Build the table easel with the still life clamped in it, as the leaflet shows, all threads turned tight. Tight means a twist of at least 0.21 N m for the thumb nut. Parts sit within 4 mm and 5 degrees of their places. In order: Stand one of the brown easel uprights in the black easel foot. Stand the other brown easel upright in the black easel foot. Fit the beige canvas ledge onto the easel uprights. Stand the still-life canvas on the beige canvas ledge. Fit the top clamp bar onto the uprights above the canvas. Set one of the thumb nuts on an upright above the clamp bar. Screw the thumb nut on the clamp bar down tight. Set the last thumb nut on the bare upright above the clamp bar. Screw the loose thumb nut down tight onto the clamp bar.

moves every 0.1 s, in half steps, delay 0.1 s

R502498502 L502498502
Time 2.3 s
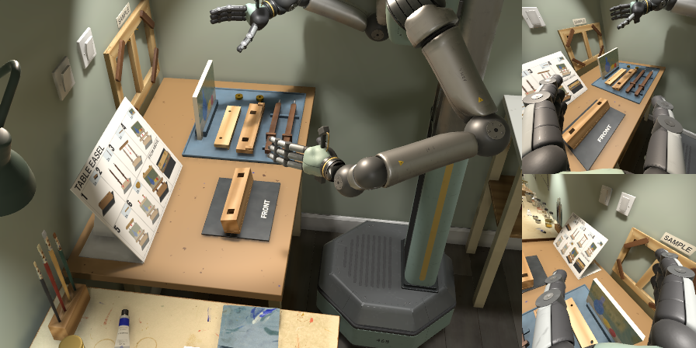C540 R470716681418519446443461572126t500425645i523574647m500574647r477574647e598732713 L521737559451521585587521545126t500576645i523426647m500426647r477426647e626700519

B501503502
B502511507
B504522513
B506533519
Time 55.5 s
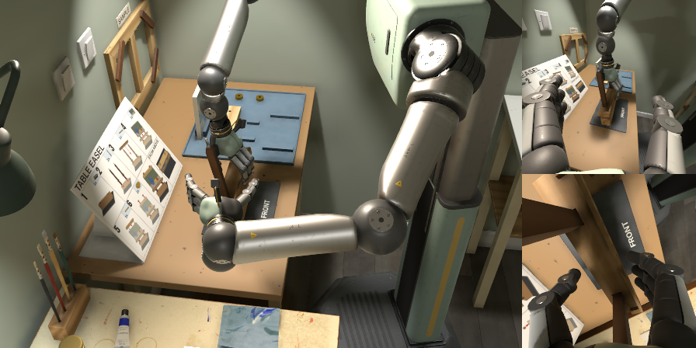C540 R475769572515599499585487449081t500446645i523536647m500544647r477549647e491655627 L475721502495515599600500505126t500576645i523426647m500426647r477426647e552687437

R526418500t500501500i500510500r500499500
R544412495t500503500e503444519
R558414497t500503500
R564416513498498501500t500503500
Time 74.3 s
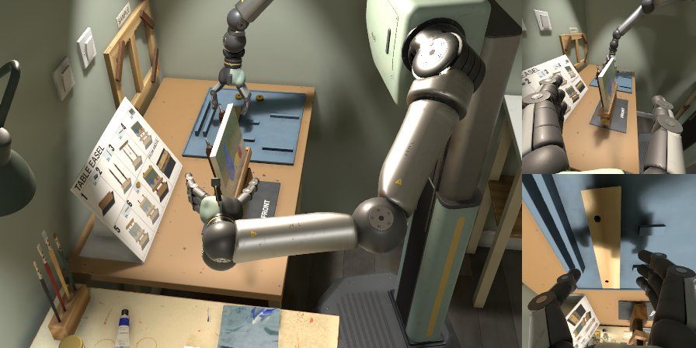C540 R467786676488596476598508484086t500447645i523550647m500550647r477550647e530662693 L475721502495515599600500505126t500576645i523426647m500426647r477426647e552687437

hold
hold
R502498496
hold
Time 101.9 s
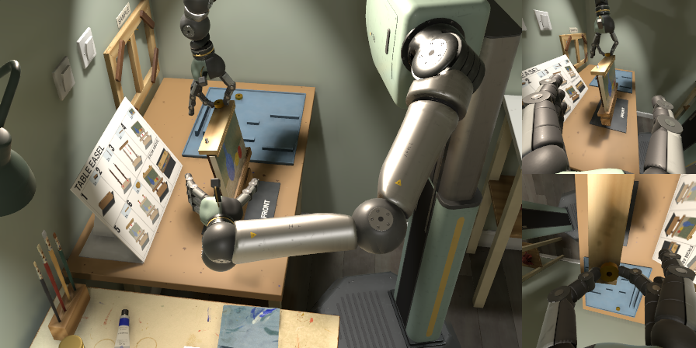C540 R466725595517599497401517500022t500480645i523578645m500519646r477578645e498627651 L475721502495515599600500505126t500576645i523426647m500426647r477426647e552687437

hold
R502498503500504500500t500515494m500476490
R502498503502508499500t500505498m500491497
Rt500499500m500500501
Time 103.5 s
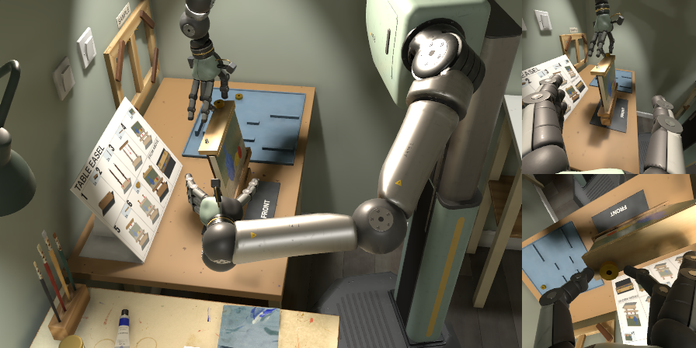C540 R466724595517599498460505409044t500468645i523601630m500530646r477601630e499621649 L475721502495515599600500505126t500576645i523426647m500426647r477426647e552687437

R504500502481398503500e497504495
R502500503481396503500i500501499
R504500502481398503500e497504495
R503498501481396503500e497504495
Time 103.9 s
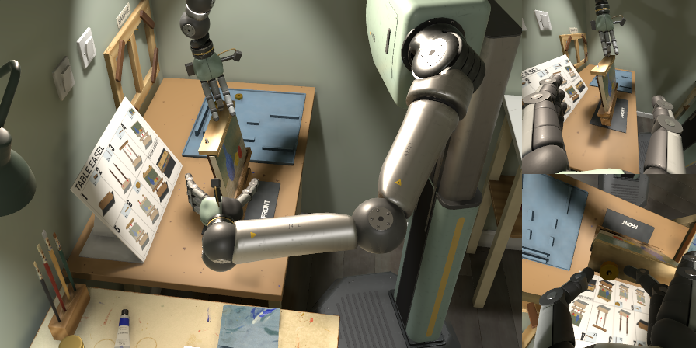C540 R466724596517599497534492406044t500468645i523601630m500530646r477602629e499620649 L475721502495515599600500505126t500576645i523426647m500426647r477426647e552687438

R503498501481398503500
R502498503482400502500e497506495
R501498502481396503500
R501500502481396503500r500501500e497504495
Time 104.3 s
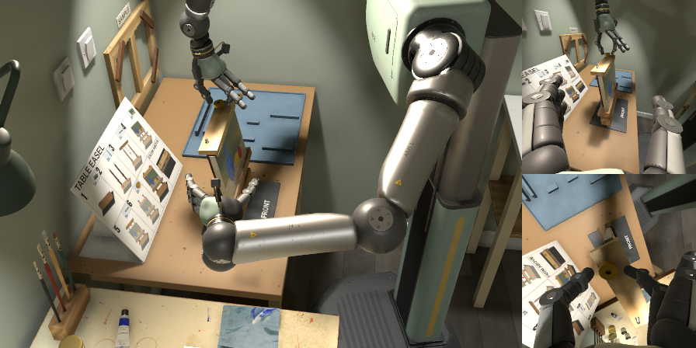C540 R466724595517598497589483458044t500468645i523601630m500530646r477602629e499621649 L475721502495515599600500505126t500576645i523426647m500426647r477426647e552687438

R504498502482396505500
R504500502481396503500e498504497
R503498501481396503500
R501498502481396503500e497506495
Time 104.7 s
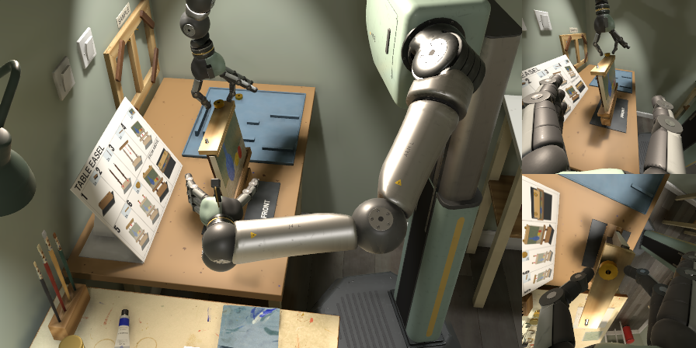C540 R466724595517599497593485535044t500468645i523601630m500530646r477603629e499620649 L475721502495515599600500505126t500576645i523426647m500426647r477426647e552687438

R503498501481398503500
R504500502481398503500e498498494
R504498502481398503500e496508498
R502498503481398503500
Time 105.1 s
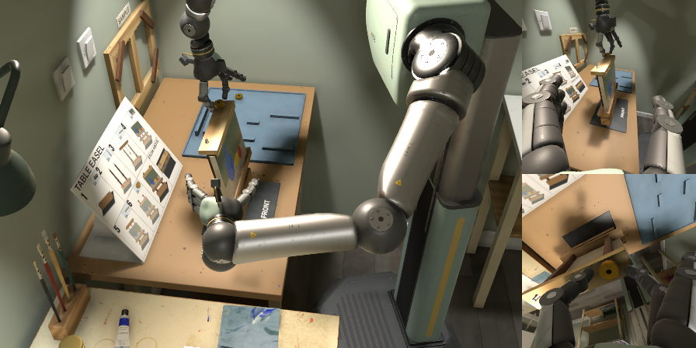C540 R466724595517599498541495591044t500468645i523601630m500530646r477603629e499620648 L475721502495515599600500505126t500576645i523426647m500426647r477426647e552687437

R501500502481400503500e497506495
R501498502481398503500
R504498502481400503500
R503498501485416503500
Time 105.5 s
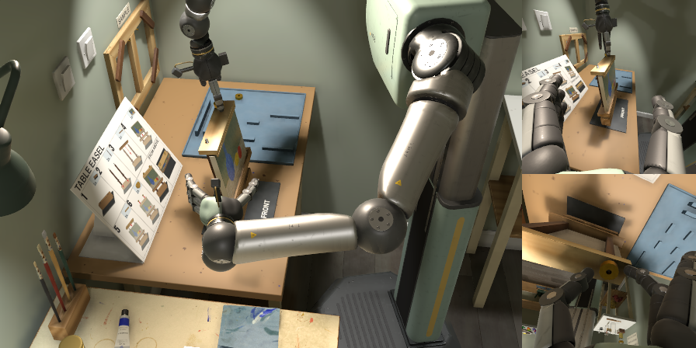C540 R466724595517599497467508594044t500468645i523601630m500530646r477603629e499620649 L475721502495515599600500505126t500576645i523426647m500426647r477426647e552687437

R504498502489440502500
R502498503494470502500
hold
hold
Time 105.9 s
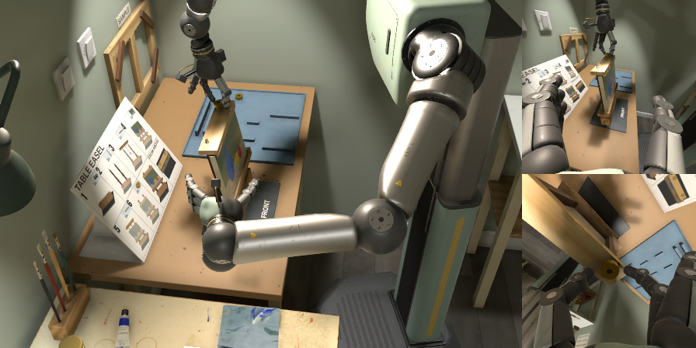C540 R466724595517599497435513575044t500468645i523601630m500530646r477603629e500617647 L475721502495515599600500505126t500576645i523426647m500426647r477426647e552687437

R501500502500504500500t500502500m500498500
R500500500503508501500t500505500m500495500
Rt500509500m500492500
R501498502500504500500t500511500m500490500
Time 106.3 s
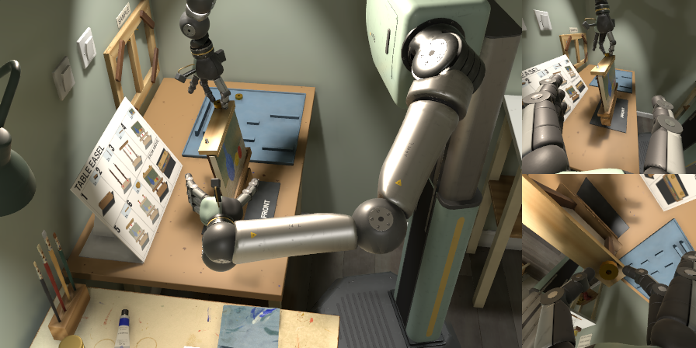C540 R466724595517599498438512577039t500471645i523601630m500527646r477603629e500618647 L475721502495515599600500505126t500576645i523426647m500426647r477426647e552687437

Rt500512500m500489500
R502500503500502500500t500505499i500501499m500492498r500499501
Rt500511496i500498502m500483493r500496503
R503500501502506499500t500518492i500495504m500472486r500494505
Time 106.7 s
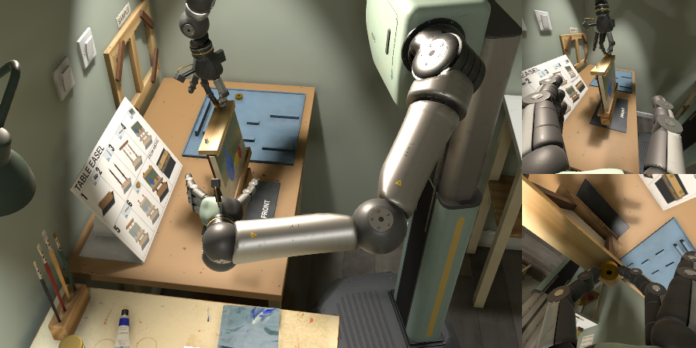C540 R466724595517599497439512578025t500478645i523601631m500520647r477602629e500618647 L475721502495515599600500505126t500576645i523426647m500426647r477426647e552687437

R503500501504524499500t500520491i500493506m500471485r500494505
R503498501509548499500t500521491i500493505m500469485r500494505
R502498503513576498500i500494505r500494505
R502498503518596498500i500494504r500493505
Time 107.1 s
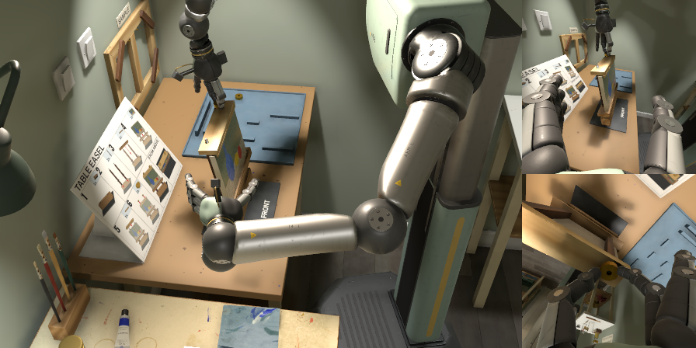C540 R466724595517599498461509592022t500479644i523593637m500519646r477595636e499619647 L475721502495515599600500505126t500576645i523426647m500426647r477426647e552687437

R504498502519604497500i500493504r500494504
R503498501519608497500
R503498501519608497500i500495503r500496502
R503498501521608498500i500495503r500496502e494518499
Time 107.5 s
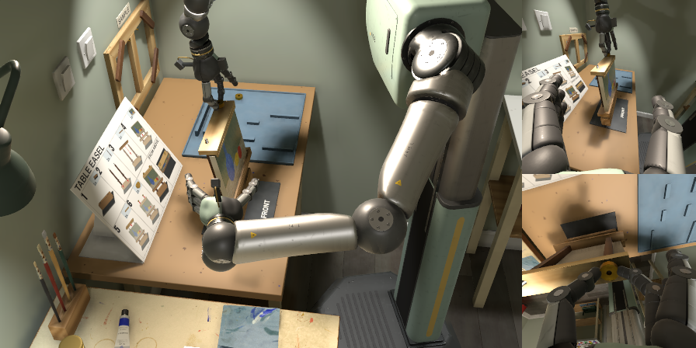C540 R466724595517599497538496592022t500479644i523586641m500519646r477588640e498625650 L475721502495515599600500505126t500576645i523426647m500426647r477426647e552687437

R503498501521608498500i500495503r500496502e497504495
R503498501519608497500i500497501r500495502e497500492
R503498501519608497500e497504495
R502498503519608497500i500499500r500495502e497500492
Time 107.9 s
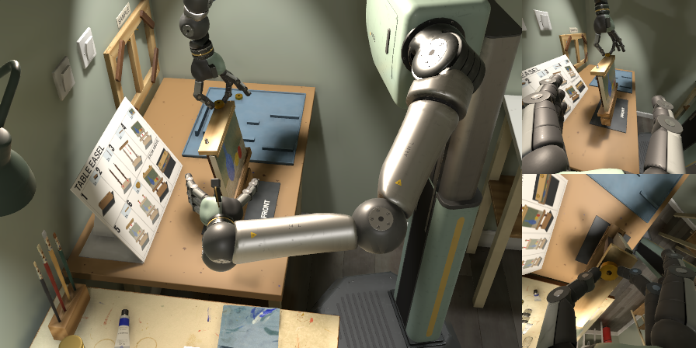C540 R466724595517599498592485535022t500479644i523581644m500519646r477582643e498626651 L475721502495515599600500505126t500576645i523426647m500426647r477426647e552687437

R502498503519608497500i500497501r500496502
R503498501519606497500e499502498
R503498501519608497500e498498494
R501498502521608498500e498504497
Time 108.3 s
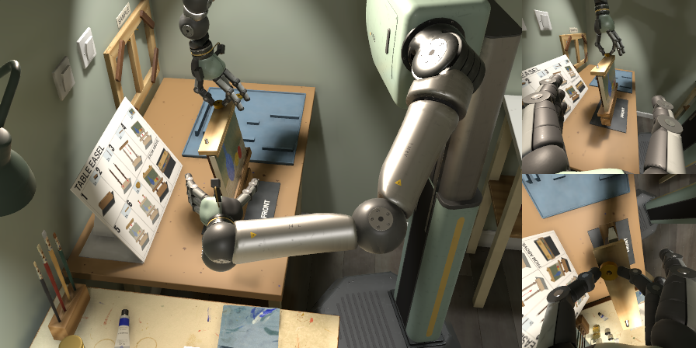C540 R466724595517598497588484456022t500479644i523578645m500519646r477578645e498627651 L475721502495515599600500505126t500576645i523426647m500426647r477426647e552687437

R502498503521608498500e497500492
R502498503519608497500
R501498502519608497500e497498492
R501500502519608497500
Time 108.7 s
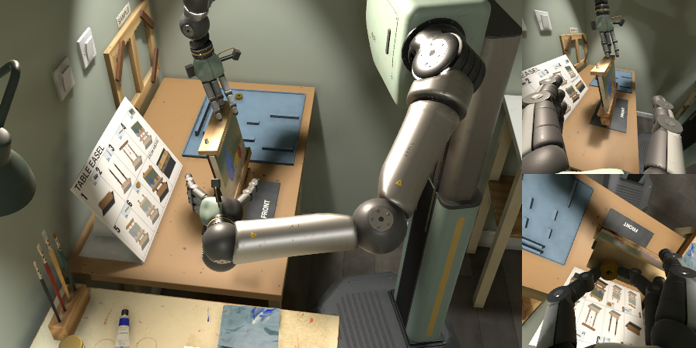C540 R466724595517599497528493404022t500479644i523578645m500519646r477578645e498627651 L475721502495515599600500505126t500576645i523426647m500426647r477426647e552687437

R503498501519608497500e497500492
R504498502519606497500e499496496
R502500503521606498500
R502498503519608497500e498500494
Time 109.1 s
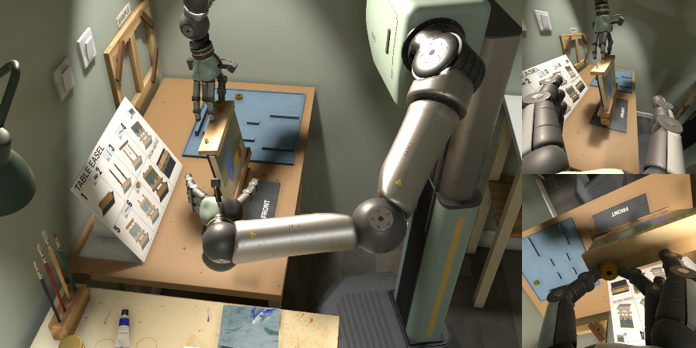C540 R466724595517599498450506414022t500479644i523578645m500519646r477578645e498627651 L475721502495515599600500505126t500576645i523426647m500426647r477426647e552687438

R502498503519610497500
R503498501519606497500e496512498
R503498501515584497500e496506493
R502498503511560498500e498490489
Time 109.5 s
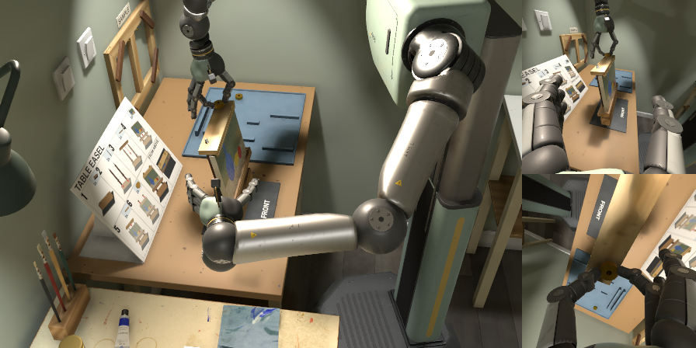C540 R466724595517599497404516475022t500479644i523578645m500519646r477578645e498628652 L475721502495515599600500505126t500576645i523426647m500426647r477426647e552687437

R502498503507534500500
hold
hold
hold
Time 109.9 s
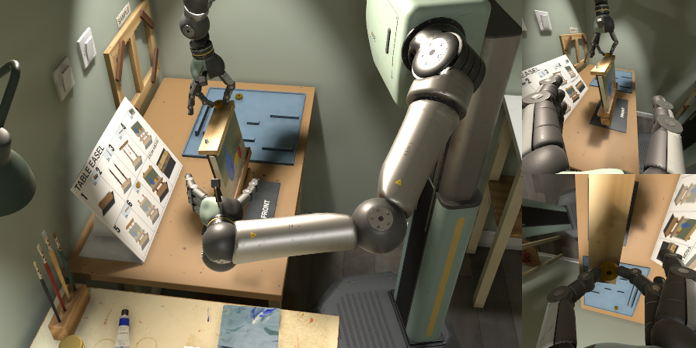C540 R466724595517599498401516497022t500479644i523578645m500519646r477578645e498627651 L475721502495515599600500505126t500576645i523426647m500426647r477426647e552687438

R503498501500504500500t500511496m500484494
R503498501500508500500t500501500m500499500
Rt500499500m500501500
R502500503500504500500
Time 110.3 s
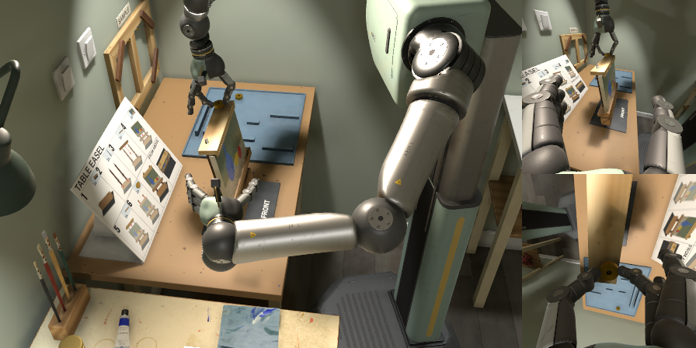C540 R466724595516599497401516500025t500478645i523578645m500520646r477578645e498627651 L475721502495515599600500505126t500576645i523426647m500426647r477426647e552687438

Rt500499500
R501500502500498500500m500500499
R503498501497480499500t500495500i500502499m500504500r500502499
R504498502493458500500t500490500i500512494m500510500r500513493
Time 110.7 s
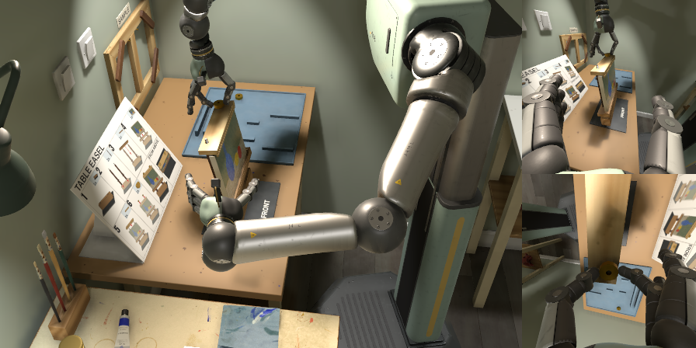C540 R466724595517599497401517499027t500477645i523578645m500521646r477578645e498627651 L475721502495515599600500505126t500576645i523426647m500426647r477426647e552687438

R502498503487430502500i500514492r500514492e501482487
R504498502483408504500t500495500i500514492m500505501r500514492
R503498501481400503500i500513491r500513491
R503498501481398503500i500511492r500511492e500480486
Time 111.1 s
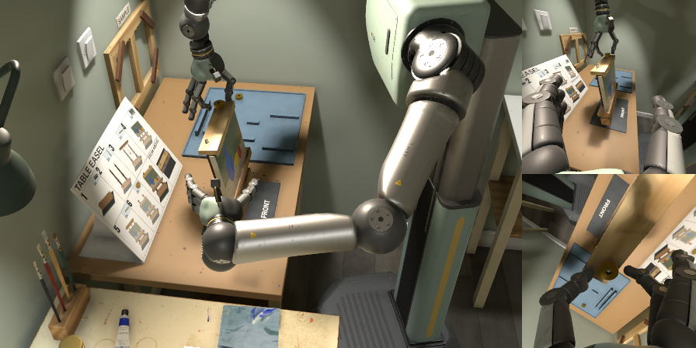C540 R466724595517599498417513445044t500468645i523593637m500530647r477593637e499624650 L475721502495515599600500505126t500576645i523426647m500426647r477426647e552687437

R501498502481396503500r500507494
R502500503481400503500i500504497e497500492
R502500503481398503500r500502498
R502498503481400503500e497506495
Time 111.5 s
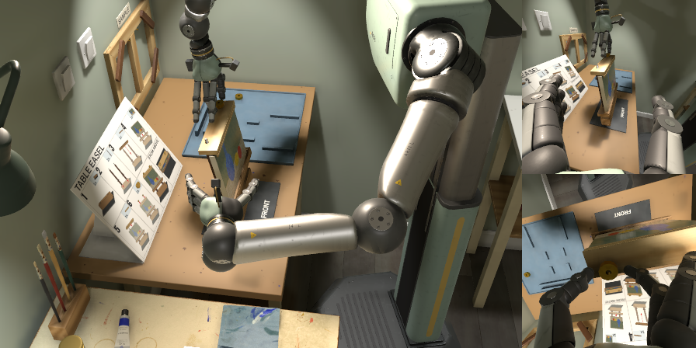C540 R466724595517599497480501402044t500468645i523602630m500530647r477602630e499621649 L475721502495515599600500505126t500576645i523426647m500426647r477426647e552687438

R503498501481398503500i500502498
R504500502482400502500i500502498e497506495
R503498501483400504500
R503498501481400503500e497504495
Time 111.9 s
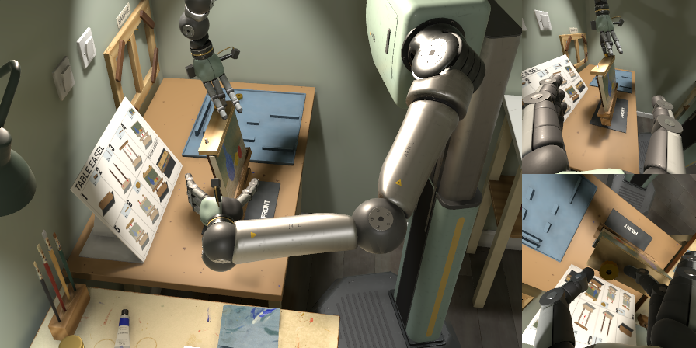C540 R466724595517598498553489416044t500468645i523601631m500530647r477602629e499621649 L475721502495515599600500505126t500576645i523426647m500426647r477426647e552687437

R501498502481400503500
R502500503481396503500e498500494
R502498503481396503500e498504497
R504498502481400503500
